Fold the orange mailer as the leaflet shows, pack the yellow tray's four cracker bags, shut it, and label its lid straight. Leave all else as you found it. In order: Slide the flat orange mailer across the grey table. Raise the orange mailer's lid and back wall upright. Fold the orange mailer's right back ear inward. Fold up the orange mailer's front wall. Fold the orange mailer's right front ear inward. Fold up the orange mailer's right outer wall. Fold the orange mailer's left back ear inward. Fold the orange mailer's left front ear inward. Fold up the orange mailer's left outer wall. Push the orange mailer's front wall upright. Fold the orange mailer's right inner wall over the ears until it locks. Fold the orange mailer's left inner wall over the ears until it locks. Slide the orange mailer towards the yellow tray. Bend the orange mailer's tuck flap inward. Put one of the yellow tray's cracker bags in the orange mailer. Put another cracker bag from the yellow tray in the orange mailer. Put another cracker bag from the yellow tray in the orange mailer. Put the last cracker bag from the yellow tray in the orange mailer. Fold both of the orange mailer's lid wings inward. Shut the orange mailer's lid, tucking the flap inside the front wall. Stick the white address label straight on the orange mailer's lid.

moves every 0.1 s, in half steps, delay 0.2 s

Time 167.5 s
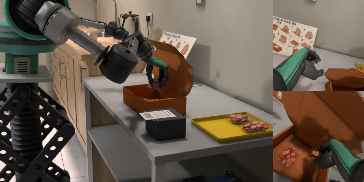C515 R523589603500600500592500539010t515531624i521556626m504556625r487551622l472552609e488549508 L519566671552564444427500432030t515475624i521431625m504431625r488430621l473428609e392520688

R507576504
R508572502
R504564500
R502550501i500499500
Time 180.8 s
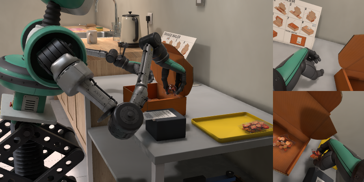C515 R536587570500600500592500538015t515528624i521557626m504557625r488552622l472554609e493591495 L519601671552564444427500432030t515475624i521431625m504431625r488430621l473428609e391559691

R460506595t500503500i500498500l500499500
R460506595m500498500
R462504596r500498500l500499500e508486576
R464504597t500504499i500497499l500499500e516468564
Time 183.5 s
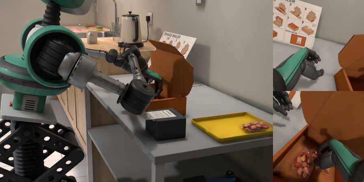C515 R520606618500600500592500539013t515529625i521557626m504556626r487551622l471553610e503581525 L519601671552564444427500432030t515475624i521431625m504431625r488430621l473428609e391559691

Ri500520497r502521497
Rt500494499i500510498m500507499r502509498l503509496
Rm500503499l500506497
hold
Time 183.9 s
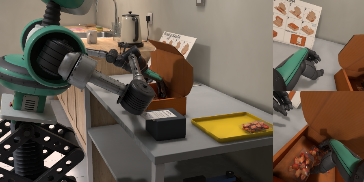C515 R520606618500600500592500539081t515498625i521592627m504595626r486595623l472592608e503581525 L519601671552564444427500432030t515475624i521431625m504431625r488430621l473428609e391559691

hold
hold
hold
hold
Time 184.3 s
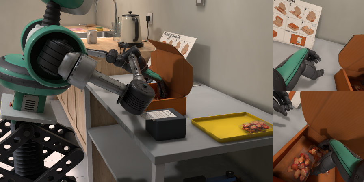C515 R520606618500600500592500539086t515496625i521597626m504597625r487597622l473594607e503581525 L519601671552564444427500432030t515475624i521431625m504431625r488430621l473428609e391559691

hold
hold
hold
R501492498
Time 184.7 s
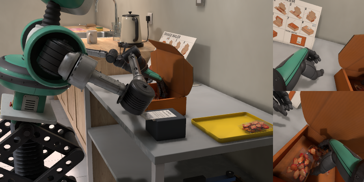C515 R520606618500600500592500539086t515496625i521597626m504598625r487597622l473594607e503581525 L519601671552564444427500432030t515475624i521431625m504431625r488430621l473428609e391559691

R500456496
R502420488
R510420462
R520440433
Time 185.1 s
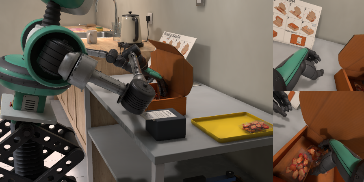C515 R520603617500600500592500539087t515496625i521597626m504598625r487597622l473594607e503580526 L519601671552564444427500432030t515475624i521431625m504431625r488430621l473428609e391559691

R526462414e512488426
R532482403
R535492402
R535494402
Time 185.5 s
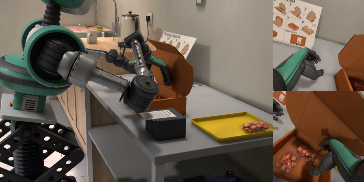C515 R523589605500600500592500539087t515496625i521597626m504598625r487597622l473594607e506576517 L519601671552564444427500432030t515475624i521431625m504431625r488430621l473428609e391559691

R536496403
R536496403
R536494403e472482408
R540492405e470474412
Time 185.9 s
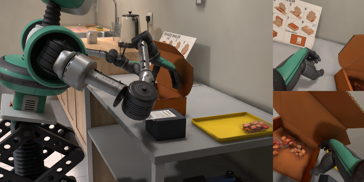C515 R531588583500600500592500539087t515496625i521597626m504598625r487597622l473594607e503576496 L519601671552564444427500432030t515475624i521431625m504431625r488430621l473428609e391559691

R549488410500502500500
R559488416500504500500
R570490425498506499500
R577496433
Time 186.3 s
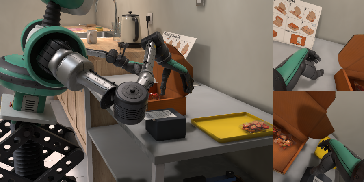C515 R540586563500600500592500538087t515496625i521597626m504598625r487597622l473594607e496571477 L519601671552564444427500432030t515475624i521431625m504431625r488430621l473428609e391559691

R584500444
R593502454
R597502463
R598506468
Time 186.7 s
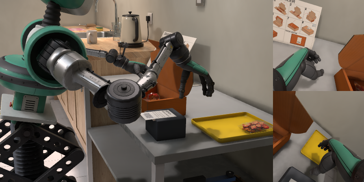C515 R557585548500600500593500536087t515496625i521597626m504598625r487597622l473594607e493568471 L519601671552564444427500432030t515475624i521431625m504431625r488430621l473428609e391559691

R601506477
R602508482
R601510488
R601514496501502498500
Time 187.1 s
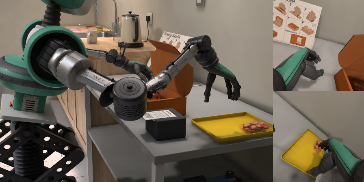C515 R578586540499600500593501536087t515496625i521597626m504598625r487598622l473594607e498568477 L519601671552564444427500432030t515475624i521431625m504431625r488430621l473428609e391559691

R599526503501506498500
R590534507499506497500
R553524507498504496500
R518508505
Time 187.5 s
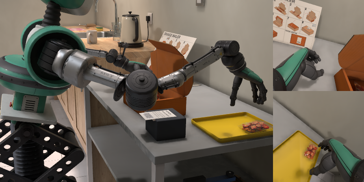C515 R600590538499600501594501534087t515496625i521597626m504598625r487598622l473594607e506565492 L519601671552564444427500432030t515475624i521431625m504431625r488430621l473428609e391559691

hold
hold
R499500502500500500500
hold
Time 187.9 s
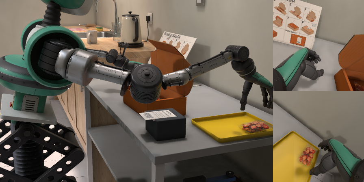C515 R607593539500600500594500533087t515496625i521597626m504598625r487598622l473594607e509563499 L519601671552564444427500432030t515475624i521431625m504431625r488430621l473428609e391559691

R504508509
R513528521
R518546529
R514556524
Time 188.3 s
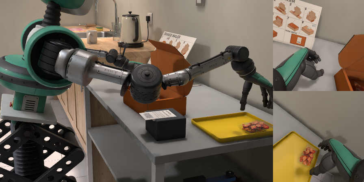C515 R608594540500600500594500533087t515496625i521597626m504598625r487598622l473594607e509563500 L519601671552564444427500432030t515475624i521431625m504431625r488430621l473428609e391559691

R508560514
R502564504
R500554500t500505500i500496500m500494500r500495500l500493502
R500538500t500511500i500491500m500488500r500490500l500488502
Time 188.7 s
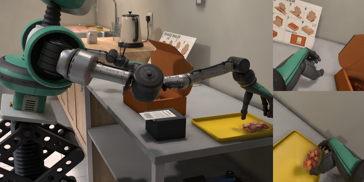C515 R611606545500600500594500533087t515496625i521597626m504598625r487598622l473594607e510565507 L519601672552564444427500432030t515475624i521431625m504431625r488430621l473428609e391559691

R500522500t500511500i500490500m500488501r500489500l500487501
R498512499t500511500i500490500m500488501r500489500l499492499
Rt500511500i500490500m500488500r500489500l499492499
Rt500511500i500490500m500488500r500488500l500488500
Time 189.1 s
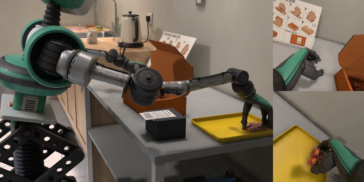C515 R611614545500600500594500533071t515504625i521590626m504588625r487589622l473582610e509568508 L518601671552564444427500432030t515475624i521431625m504431625r488430621l473428609e391559691

Rt500510500i500490500m500487500r500488500l500489500
Rt500510500i500489500m500487500r500487500l500495500
Rt500510500i500488500m500489500r500494499l500498500
Rt500511499i500487499m500494499r500494499
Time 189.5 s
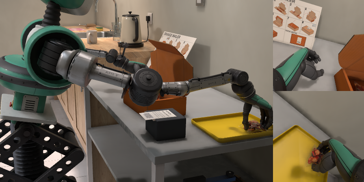C515 R611614545501600500594499533051t515513625i521580626m504576626r487575622l473569609e509568508 L518601671552564444427500432030t515475624i521431625m504431625r488430621l473428609e391559691

Rt500512499i500493499m500496499r500496500
Rt500502499i500497499r500494500l500497500
Rt501505499i500496499m500496500r500494500l500495500
Rt501506499i500494499r500495500l500495500
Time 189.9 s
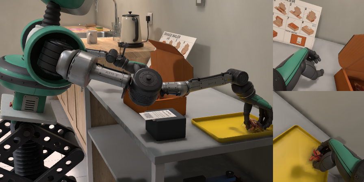C515 R611614545501600500594499533031t515522624i521568626m504566625r487567622l472567609e509568508 L519601671552564444427500432030t515475624i521431625m504431625r488430621l473428609e391559691

Rm500497500
Rr500497500l500498500
Rt500505500i500496500m500498500r500497500l500498500
Rt500505499m500498500l500498500
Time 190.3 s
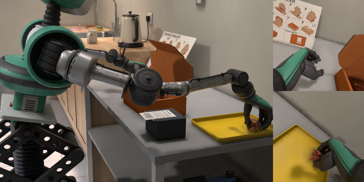C515 R611615545500600500594500533024t515525624i521565625m504562625r487561622l472562609e509568508 L519601671552564444427500432030t515475624i521431625m504431625r488430621l473428609e391559691

Ri500496500m500497500r500497500l500498500
Rt500505499i500496499m500497500r500497500l500497500
Rt500503500
Rt500502500r500498499
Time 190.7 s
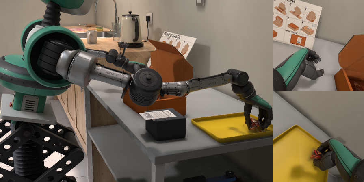C515 R611614545500600500594500533018t516529623i521563625m504560625r487558622l472560609e509568508 L519601671552564444427500432030t515475624i521431625m504431625r488430621l473428609e391559691

R498494499t500501500i500498500m500499500r500498499l500498500
R498476499t499500500r500498500
R500450500r500498500e505476491
R500422500m500499500l500499500
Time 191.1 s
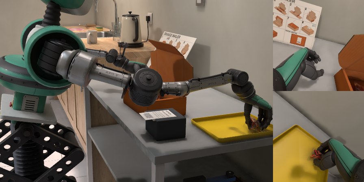C515 R611614545500600500594500533015t516529624i521561625m504558625r487556621l472557609e509568508 L519601671552564444427500432030t515475624i521431625m504431625r488430621l473428609e391559691

R500406500
R499404502i500499500r500498500
R500426500
R500464500l500499500
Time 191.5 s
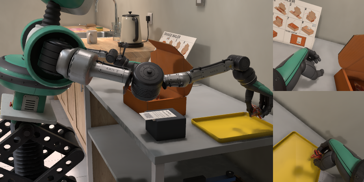C515 R611600545500600500595500533016t515528624i521560625m504557625r487554622l472556609e510562506 L519601671552564444427500432030t515475624i521431625m504431625r488430621l473428609e391559691

hold
hold
hold
R463496493500498500500
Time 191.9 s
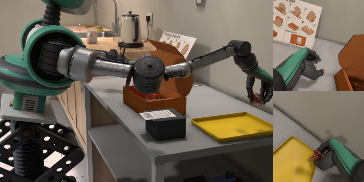C515 R611590545500600500594500533016t515528624i521561625m504557625r487553622l472555609e511558507 L519601671552564444427500432030t515475624i521431625m504431625r488430621l473428609e391559691

R426490485500496500500
R408488480500496500500
R400488485t500501500e462526409
R397490495501498503500e460516417
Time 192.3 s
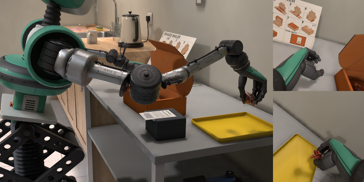C515 R601589543501600500594500534016t515528624i521561625m504557625r487553622l472555609e508563498 L519601671552564444427500432030t515475624i521431625m504431625r488430621l473428609e391559691

R395492503
R397492508t500501500
R398492513
R400490522
